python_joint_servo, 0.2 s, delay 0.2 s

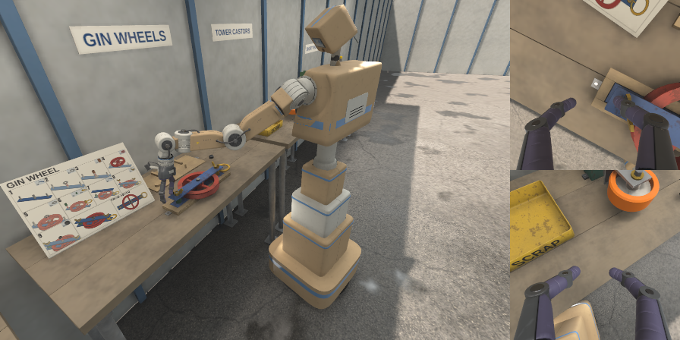R joints 20 28 -23 117 48 -104 89, 458 -368 139, 51 -18 -84, -34 -94 0, 43, tips 0 -31 146, 0 29 146. L joints 34 46 42 45 19 -91 56, 269 785 84, 2 18 -98, 69 -72 -12, 56, tips 0 36 146, 0 -37 146. Torso joints 588. Base. Camera -590 1064 678, 64 -58 -51, -69 -72 -4
right.servo_j([0.352, 0.483, -0.408, 2.043, 0.839, -1.819, 1.546])
right.gripper.move(0.043)
right.move_thumb(0.000, -0.031, 0.146)
right.move_index(0.000, 0.029, 0.146)
left.servo_j([0.589, 0.803, 0.727, 0.794, 0.329, -1.580, 0.980])
left.gripper.move(0.056)
left.move_thumb(0.000, 0.036, 0.146)
left.move_index(0.000, -0.037, 0.146)
torso.move(0.588)
base.move(0.000, 0.000, 0.000)

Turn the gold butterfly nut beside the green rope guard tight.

right.servo_j([0.350, 0.484, -0.406, 2.046, 0.841, -1.820, 1.545])
right.gripper.move(0.044)
right.move_thumb(0.000, -0.030, 0.146)
right.move_index(0.000, 0.029, 0.147)
left.servo_j([0.485, 0.699, 0.708, 1.046, 0.312, -1.702, 1.088])
left.gripper.move(0.057)
left.move_thumb(0.000, 0.037, 0.146)
left.move_index(0.000, -0.037, 0.147)
